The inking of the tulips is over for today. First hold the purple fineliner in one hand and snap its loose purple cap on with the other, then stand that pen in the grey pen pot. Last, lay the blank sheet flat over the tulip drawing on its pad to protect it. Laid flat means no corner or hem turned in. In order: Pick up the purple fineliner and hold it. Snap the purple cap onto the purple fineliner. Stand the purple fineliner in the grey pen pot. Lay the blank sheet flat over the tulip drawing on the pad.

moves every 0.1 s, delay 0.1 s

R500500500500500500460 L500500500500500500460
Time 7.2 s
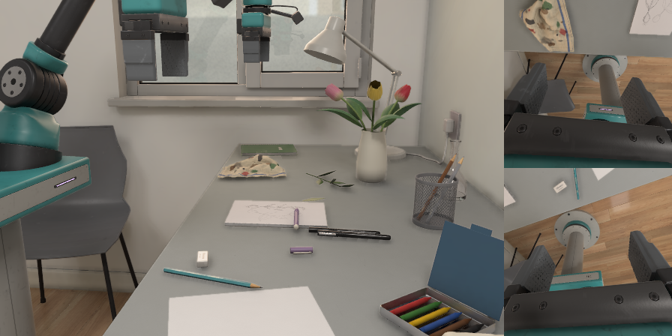C514 R467510417499600500474500403094 L503508551500600500474500404094

R501502501500499500460 L501503498500499500460
R503504503500497500460 L504508495500498500460
R508509508500493500460 L508517490500497500460
R512514512500489500460 L512527484500495500460
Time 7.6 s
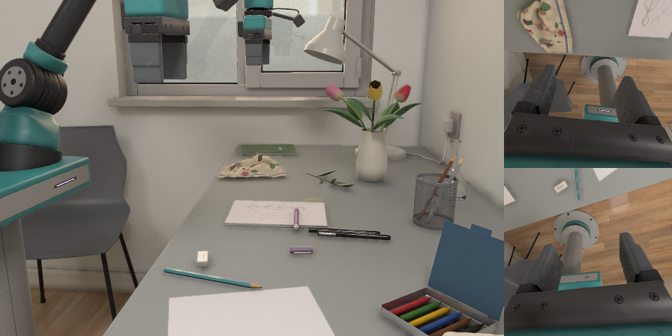C514 R468511418499600500477500403068 L505510549500600500476500403070

R516520515500486500460 L516536479500493500460
R518522517500483500465 L518541476500491500468
R519524519500482500500 L519543474500491500500
R519523519500483500500 L518542474500491499500
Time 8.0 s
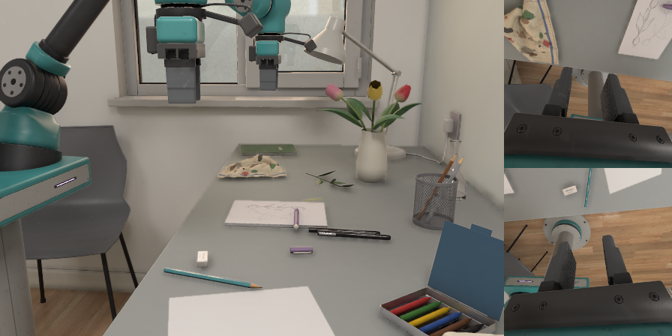C514 R475520425499600500500500400032 L511527540499600501487500401034

R520523520501482500500 L518541475500492499500
R519523519501482500500 L516537478499493500500
R519523518500482500500 L513528483499494500500
R519524519500482500500 L509519489500496500500
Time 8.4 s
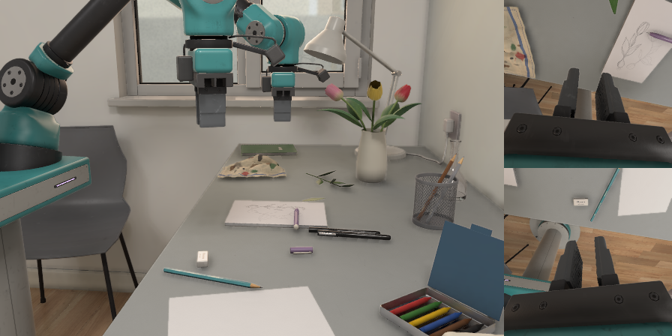C514 R484531433499600501527501404019 L518544529499600500499500400024

R519523519500483500500 L505509495500498499500
R518524519500483500500 L501504498
R519524520501482500500
R519523519501482500500
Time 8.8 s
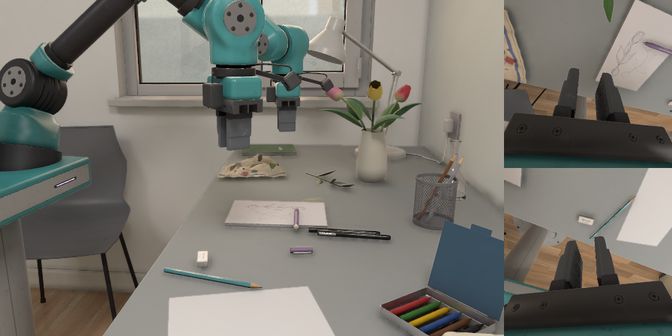C514 R492541441498600500552501415019 L520547527500600500501500400024

R519523519500482500500
R519524519500482500500
R519524519500483500500
R519523519500483500500
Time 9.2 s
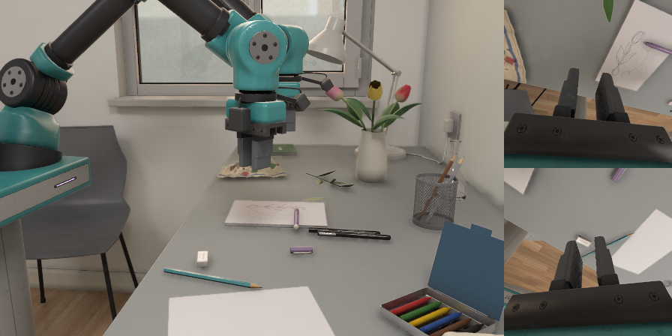C514 R501551449497600500573502432019 L520547527500600500501500400024

R519523519501482500500
R519524519501482500500
R519524519500482500500
R519523518500483500500
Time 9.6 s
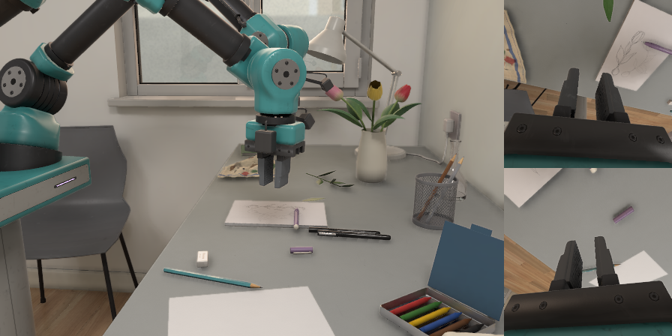C514 R509562458497600501589503454019 L520547527500600500501500400024

R519523519501483500500
R519523519501482500500
R517526517500484500500
R513530513500488499500
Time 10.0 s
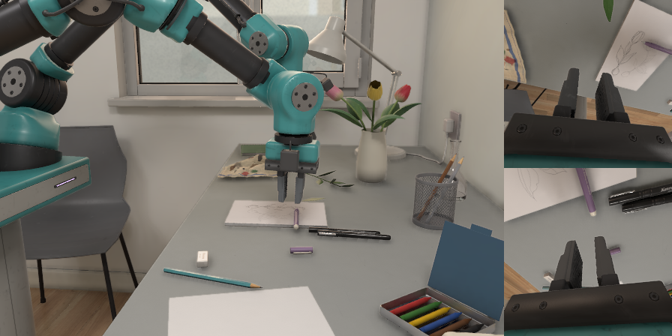C514 R518572466496600501598504480019 L520547527500600500501500400024

R507527507500493499500
R503519502
R501511500
hold
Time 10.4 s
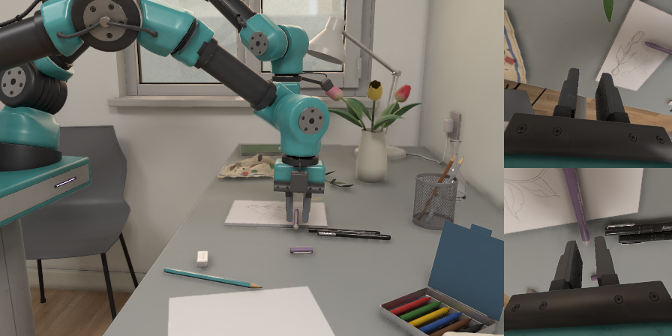C514 R521582468497600500599503489019 L520547527500600500501500400024

hold
hold
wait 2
R500502501
R500504501
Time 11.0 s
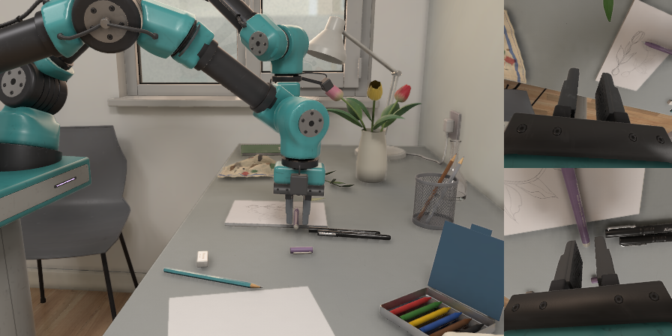C514 R521583468497600500599503488019 L520547527500600500501500400024

R499505501
R499505501
R500505501
R500505501
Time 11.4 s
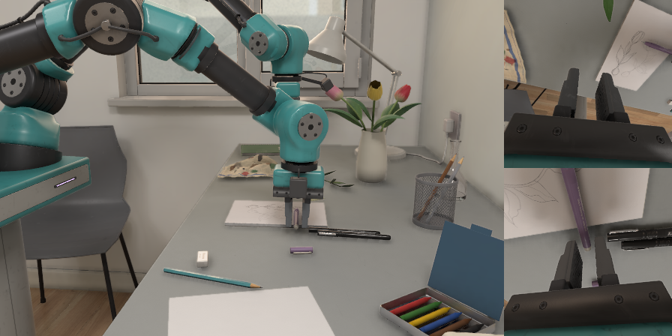C514 R520585469497600500599503488019 L520547527500600500501500400024

R500505500
R499505500
R500505500
R500506500
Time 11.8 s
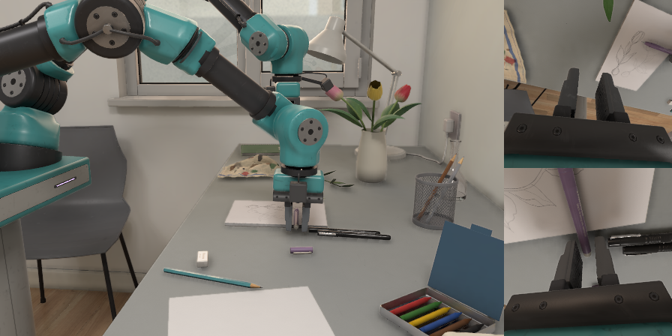C514 R520587469497600500599503488019 L520547527500600500501500400024

R500506500
R499505500
R500505500
R500500500
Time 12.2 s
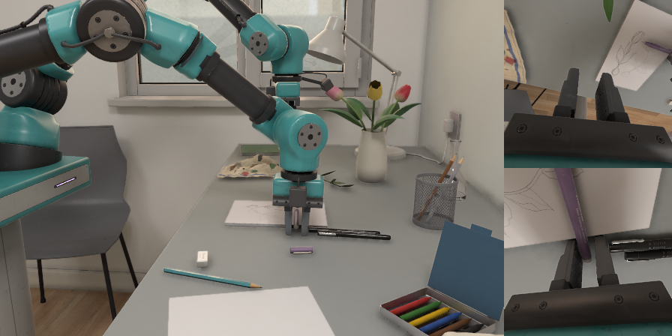C514 R520589469497600500599503488019 L520547527500600500501500400024

hold
hold
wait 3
R500500500500500500480
hold
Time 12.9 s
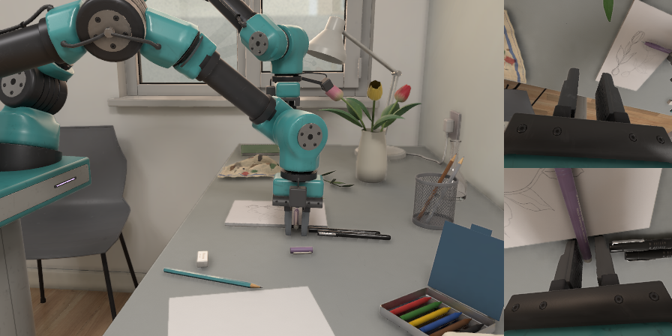C514 R520589469497600500599503488019 L520547527500600500501500400024

hold
hold
hold
hold
R500494500
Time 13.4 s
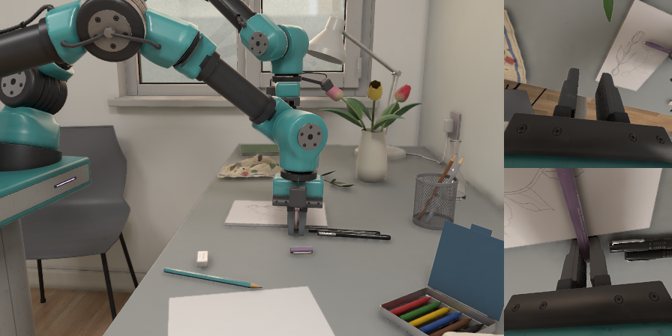C514 R520589469497600500599503488009 L520547527500600500501500400024

R499486499 L500500499
R496476493501501501500 L500502494
R490470485501503502500 L501504487
R482472473502507504500 L501508476
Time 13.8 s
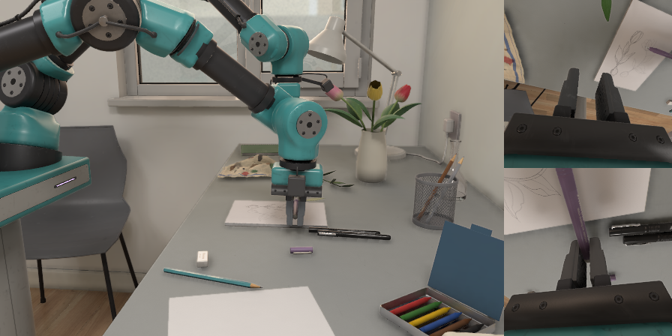C514 R519582467496600501599504487009 L520548525500600500501500400024

R474479463503509505500 L502512465
R471484458503510506500 L503515455
R470484458503510506500 L502516451
R471485458503510505500 L502516451
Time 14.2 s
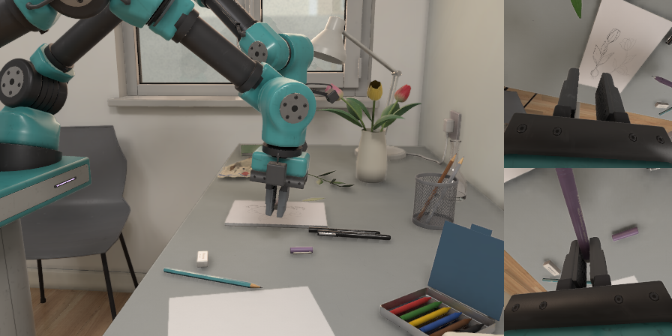C514 R508572451490599506596512474009 L521553509500600500501500400024

R471485458504510505500 L503516450
R470485458504510505500 L503517449
R471484458504509505500 L502517450
R471484458504509505500 L502517450
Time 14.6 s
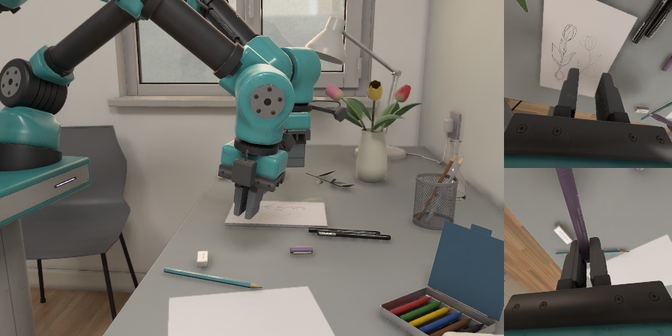C514 R494566433484598514590520461009 L521561487500600500501500400024

R471484458504509505500 L503517450
R471484459503509505500 L503516451
R471485459503509505500 L503516450
R471485458504510505500 L503517450
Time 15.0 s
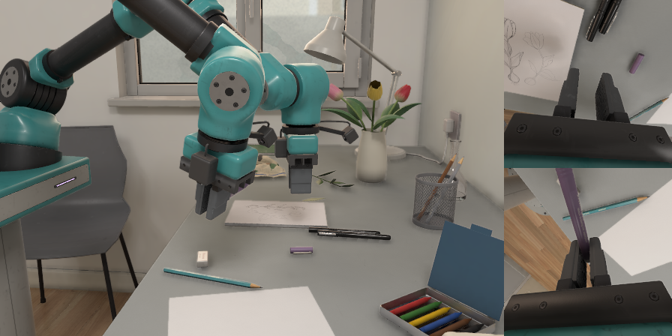C514 R481558415480596522582528450009 L522568465500600500501500400024

R472485459504509505500 L502518453
R474485462504508504500 L501522460
R477487467504507503500 L502526471
R484491476503505502500 L501522485
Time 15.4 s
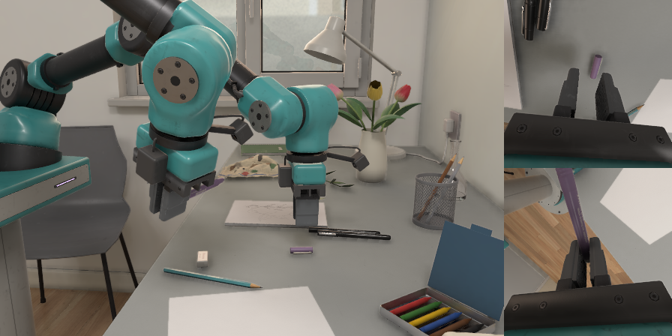C514 R469552398478593531573536442009 L522577446500600500501500400024

R490494485501504502500 L500516495
R496497494 L501507500
hold
hold
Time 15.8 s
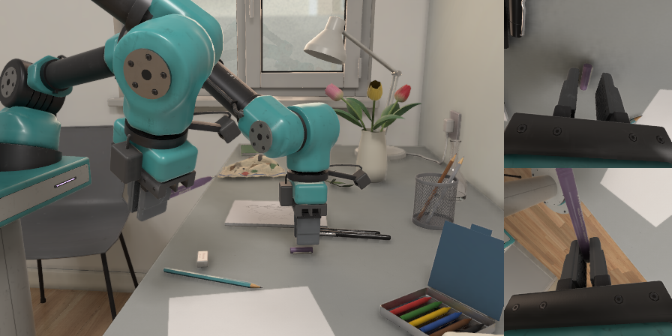C514 R465550393478592534569539439009 L522583443500600500501500400024

hold
L501501501
L501503501
L501504501
L502504501
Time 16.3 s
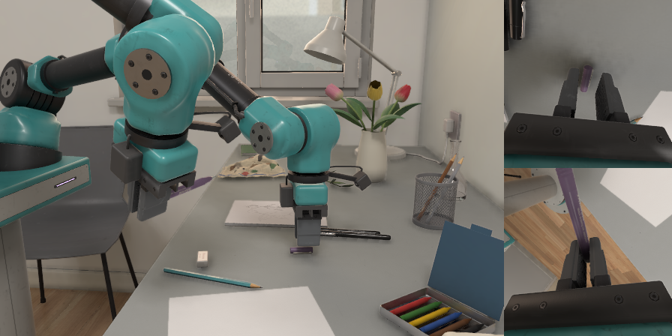C514 R465550393478592533569539439009 L522583444500600500501500400024

L502505502
L500505501
L500505500
L500506500
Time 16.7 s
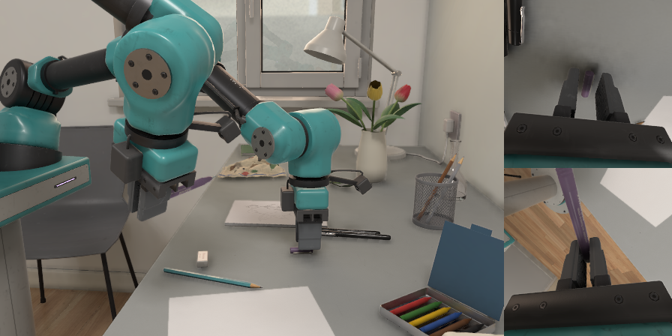C514 R465550393478592533569539439009 L523585444500600500501500400024

L500506500
L500505500
L500505500
L500506500
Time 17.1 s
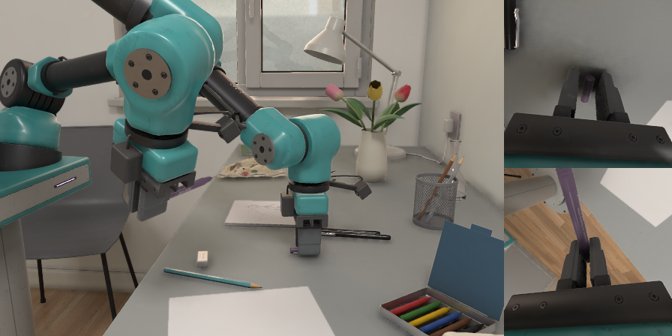C514 R465550393478592533569539439009 L523588444500600500501500400024

L500506500
L500505500
L500500500
hold
hold
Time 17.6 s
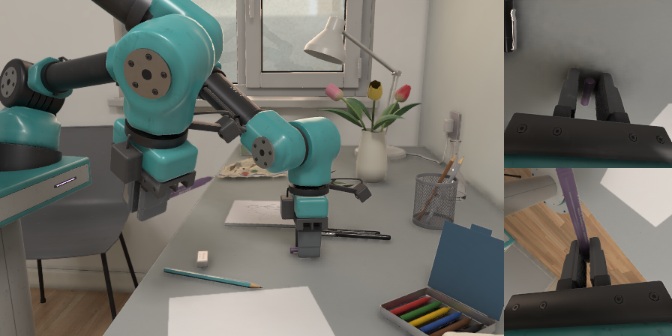C514 R465550393478592533569539439009 L523589444500600501501501400024

hold
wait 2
L501500500500500500476
hold
hold
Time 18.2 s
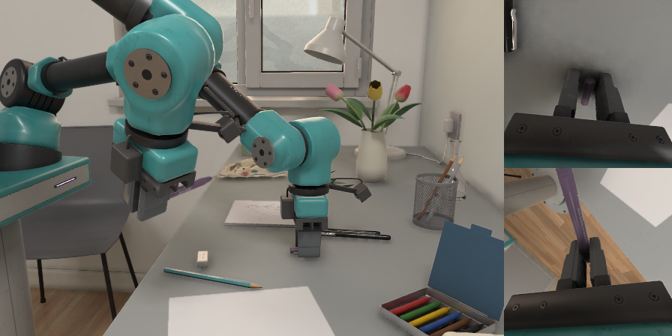C514 R465550393478592533569539439009 L523589444500600500501500400020

hold
hold
hold
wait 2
R503499506501502501500 L500494500
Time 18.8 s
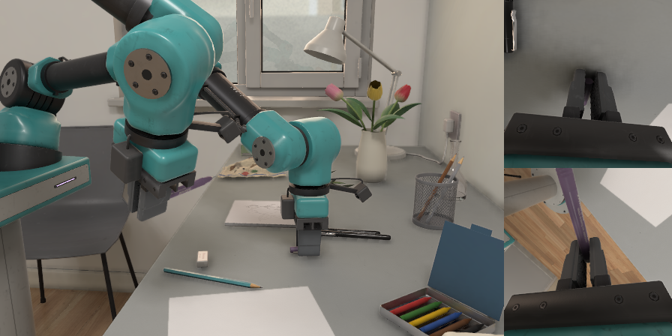C514 R465550393478592533569539439009 L523589444500600500501500400012

R507498513502504501500 L500487500
R512497525503506502500 L502475503498499501500
R517495536504509504500 L504467507496498502500
R522494545506511505500 L511465516491496504500
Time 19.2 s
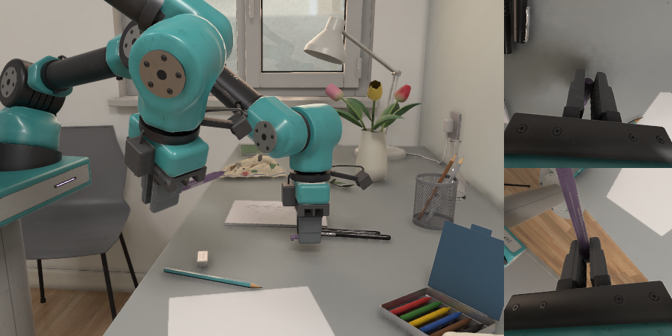C514 R469549401478590538563543436009 L524581445499600498502498400012

R524493548507511505500 L516470523487495507500
R524493550508511506500 L520471528485494507500
R524493549508511507500 L520472527484494506500
R524493549508510507500 L520471527483494505500
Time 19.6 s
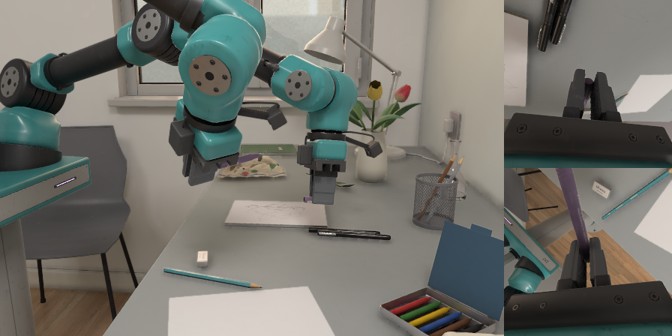C514 R480546422478583551548555431009 L531567455491597479511480403012

R524492549508509507500 L520471528483494504500
R524492550508508508500 L520470528483494502500
R524493550508508509500 L521472527483495501500
R524493549508507509500 L521471526483495500500
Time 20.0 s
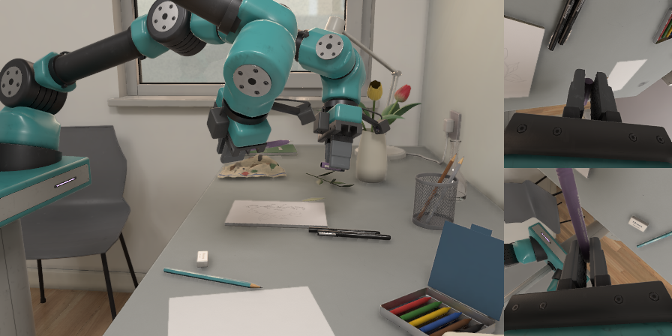C514 R491542443476574563532567433009 L540554466489588454521457412012

R523493547508506509500 L518472525483495500500
R522493545508505508500 L509474520485496499500
R519494539507504507500 L498481512489497499500
R514496528505503506500 L491488504494498499500
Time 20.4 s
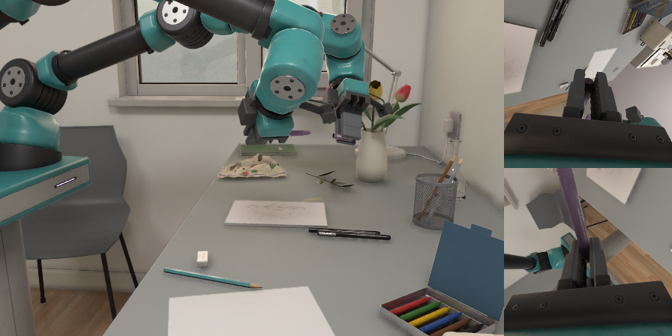C514 R501539463473563573517578439009 L546543476493575434526438426012

R508497517503502504500 L489496499
R504498507 L492499497
hold
hold
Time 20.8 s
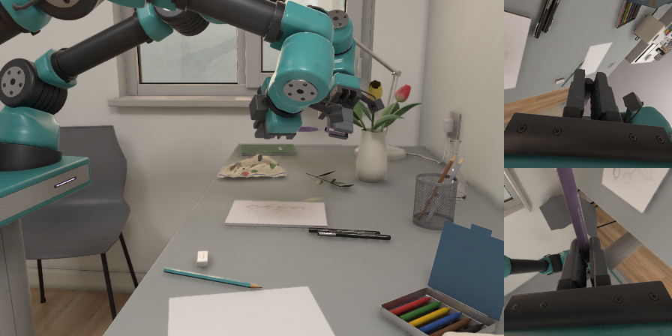C514 R504538470471559576511581442009 L542541476494573431527435429012

hold
L499501499
L498501497
L497501497
L495500498
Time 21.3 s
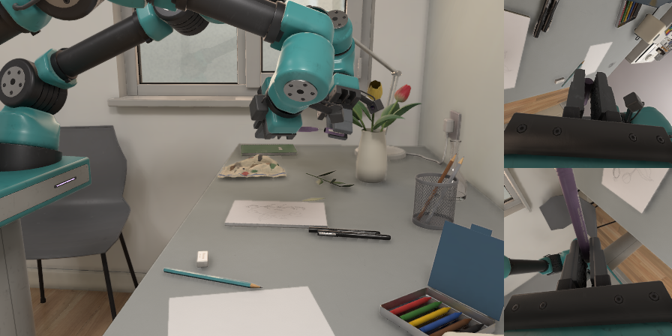C514 R504538470471559576511581442009 L542541475494573432527435429012

L494500498
L494500497
L494501497
L494501497
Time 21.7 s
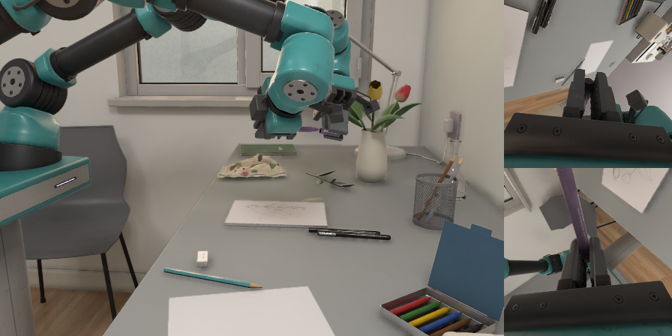C514 R504538470471559576511581442009 L539541474494573432527435429012

L495501498
L497500499
R500500501 L497498500
L497497501
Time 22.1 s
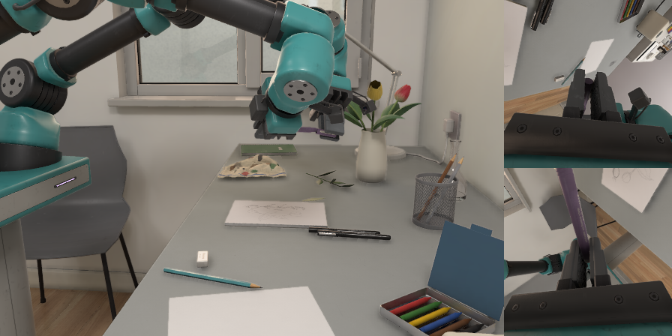C514 R504538470471559576511581442009 L537541473494573432527435429012

R500500500 L498497502500499499500
L498497502501497497500
L498497502503494493500
L499497502504492491500
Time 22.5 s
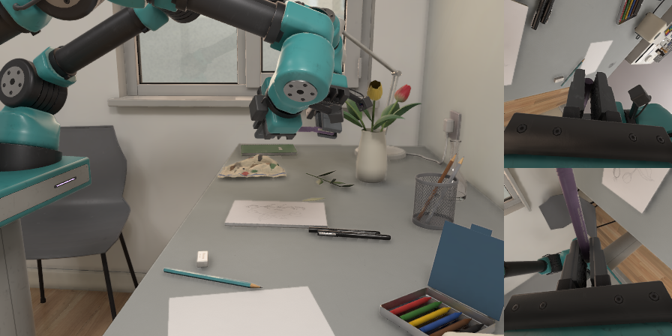C514 R504538470471559576512581442009 L536540474499573432527435429012

L499498501503494494500
L500499501501498498500
L500500500
hold
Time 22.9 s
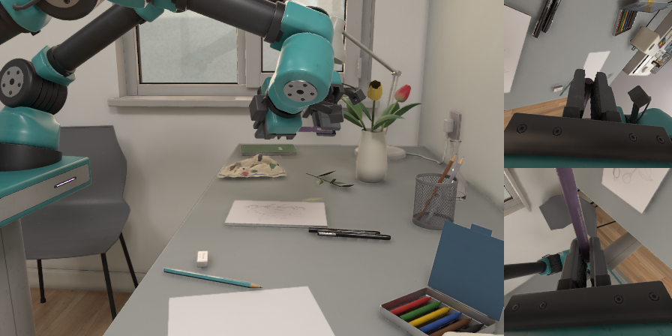C514 R504538470471559576512581442009 L536540474509575435527435429012

hold
L499500500501498498500
L497500499501496496500
L495499498
L495500498
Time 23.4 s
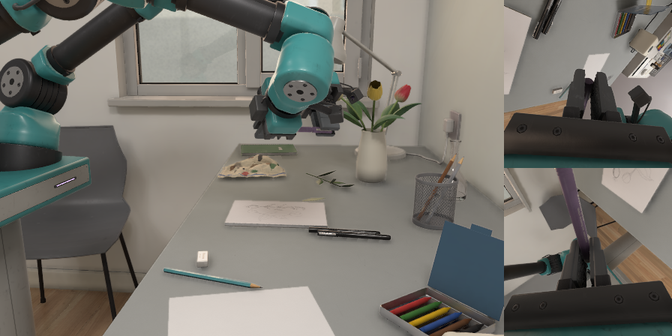C514 R504538470471559576511581442009 L535540474513575435527435429012

L495500498501500500500
L495500498
hold
hold
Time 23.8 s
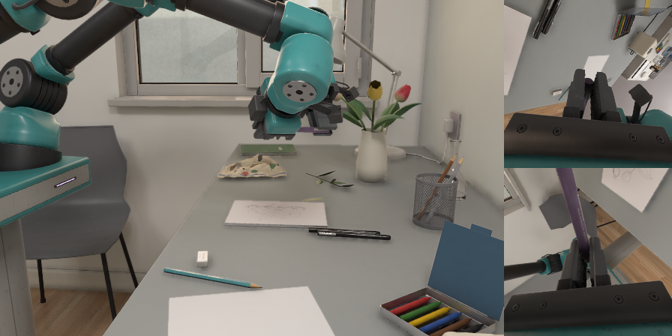C514 R504538469471559576512581442009 L534539474515576436527435429012

hold
L499500499
hold
L500501500
L501501500
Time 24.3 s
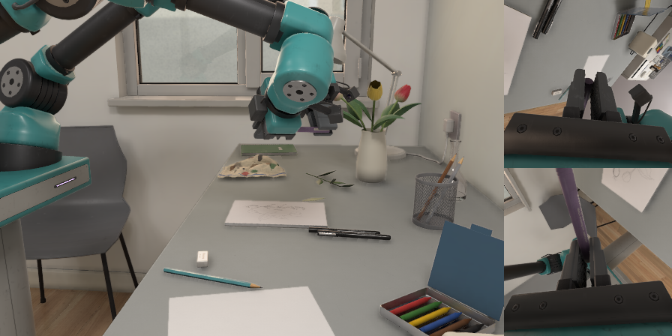C514 R504538470471559576512581442009 L534539474515576436527435429012

L502501500
hold
hold
hold
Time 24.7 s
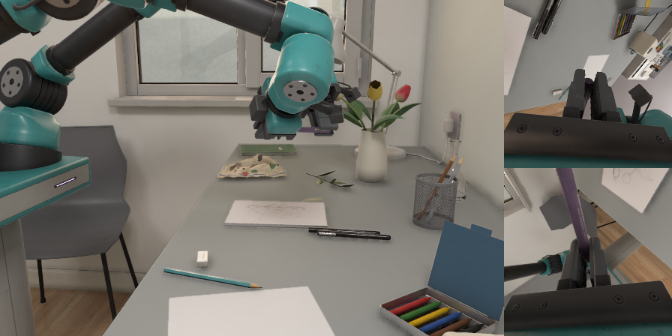C514 R504538470471559576511581442009 L535540474514576436527435429012

R500500500500500500515
hold
hold
hold
hold
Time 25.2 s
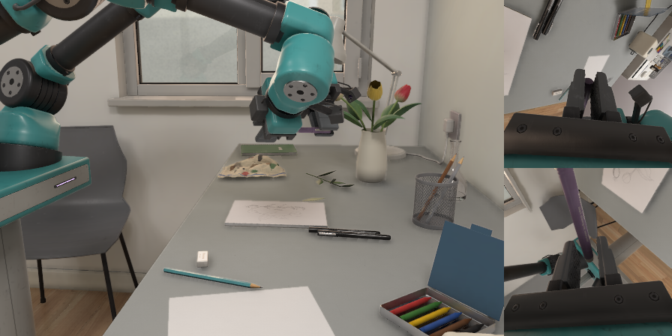C514 R504538470471559576511581442024 L535540474514576436527435429012

hold
R502496496
R504493490
R507491480499502500500
R510493473497505501500
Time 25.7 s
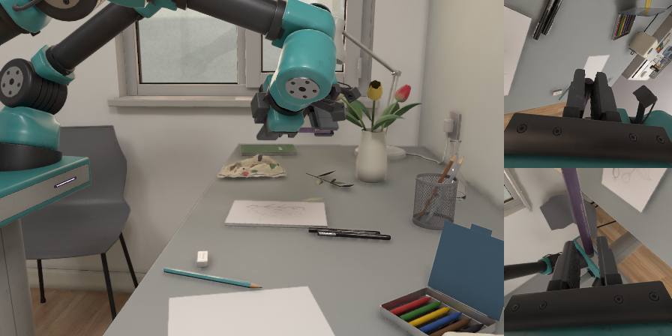C514 R505537468472559576511581442024 L535540474514576436527435429012

R510504474493510502500 L503500501500500498500
R507517477491513502500 L508501503501500495500
R505522479490515502500 L516503506503500491500
R506522478490516502500 L522505507504499488500
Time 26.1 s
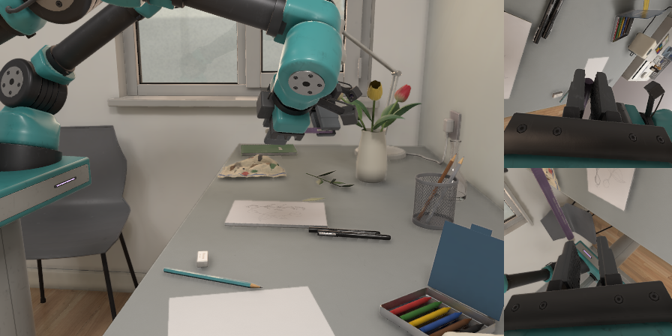C514 R509539457480565574501575434024 L537540474517576437525435429012

R505522476490515502500 L527505509504499485500
R504523474490515501500 L530504510505500482500
R504521474491516501500 L530502511505500482500
R503521473491516500500 L529500510505500482500
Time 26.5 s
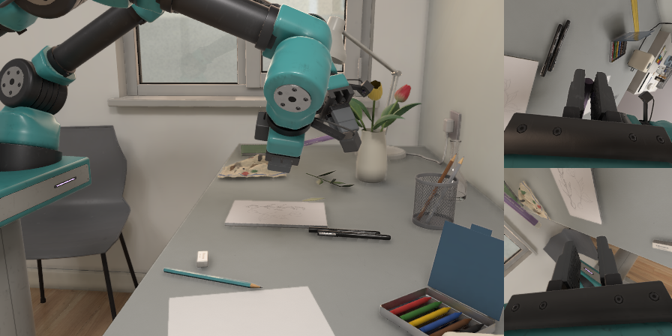C514 R511549446494575566482564426024 L548542478534573441510435425012

R502521471491516500500 L528499510505500482500
R501520471491516500500 L527498509505500482500
R501520469491516499500 L526496509506500482500
R500518469491516498500 L525495508506500482500
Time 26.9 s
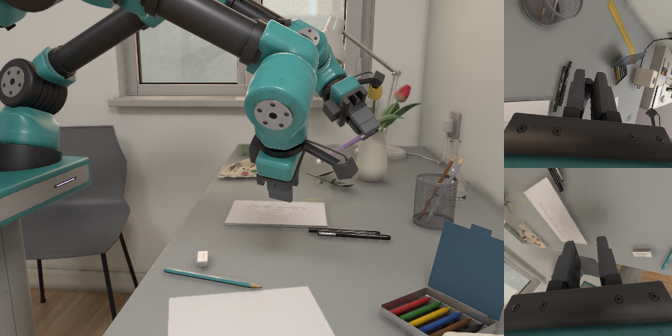C514 R511558434509583555463554424024 L561542482552566446493440420012

R499517468492516497500 L524494507505501482500
R498516468492516497500 L522493507505501482500
R497515467492516496500 L521492507506501482500
R496514467493516495500 L519491506505501482500
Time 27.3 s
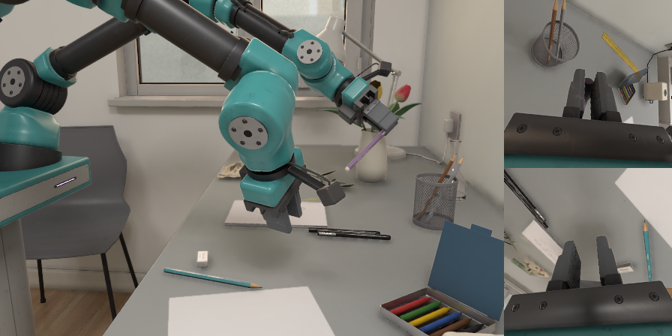C514 R511566420523588540447546429024 L571539485568553449476450416012

R495513467494516494500 L518490505505502482500
R495510468494516493500 L516489504505502482500
R494508468495516492500 L515488503505502482500
R492507469496515491500 L513488502505502483500
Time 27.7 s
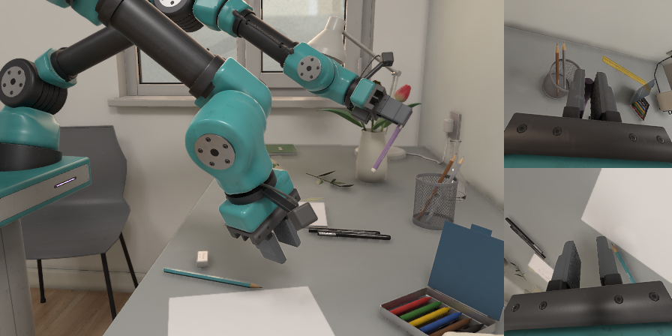C514 R509571405539589524434545440024 L579535487579537451462465414012

R491504470497515490500 L512488502505502483500
R491502472498515489500 L510487502505502482500
R490500475499513488500 L508487501505502482500
R488498477500512487500 L508487499505502482500
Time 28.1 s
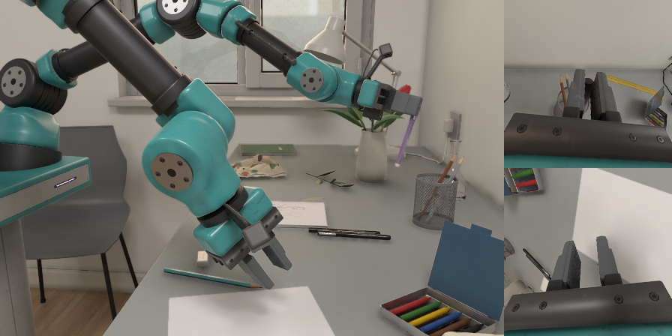C514 R505573392555583509429553453024 L585529487585518450452483414012

R487495480502511486500 L510493496504502485500
R487493484504510485500 L512498494502502488500
R487492489505508486500 L512504493501501494500
R488491492505507488500 L510506494
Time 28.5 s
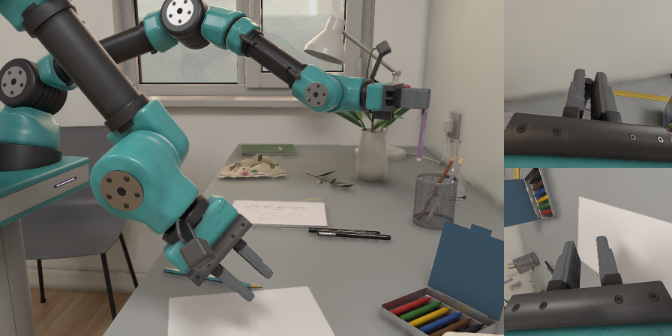C514 R499571384572569500435568467024 L589526485585501447447499415012

R491493495504505492500 L505504497
R495496498503502495500 L502502499500500500500
R498498499501501497500
hold
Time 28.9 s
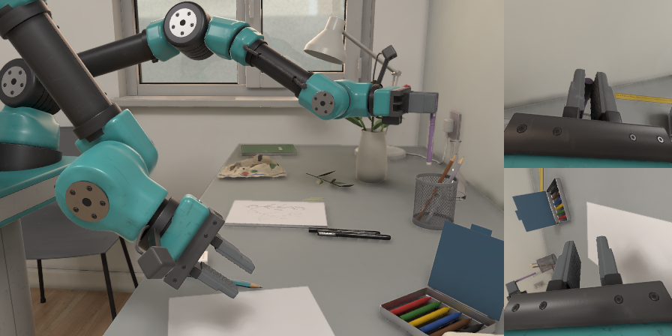C514 R495568382581559498442578475024 L592527484585500447447500415012

hold
hold
L500505500
L500512500
L500522500
